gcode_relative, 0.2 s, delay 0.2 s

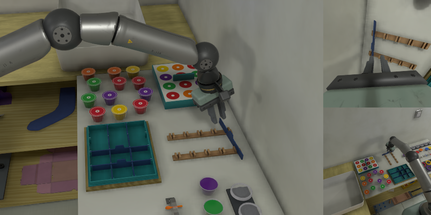R 801 0 93, 27 3 -96, -92 -28 -27, 19. Camera 471 -909 843, 14 79 -60, 99 -17 1

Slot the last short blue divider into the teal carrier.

G91 G1 X11.4 Y20.4 Z-24.7 A1.7 B-0.6 C-3.4 S20.0
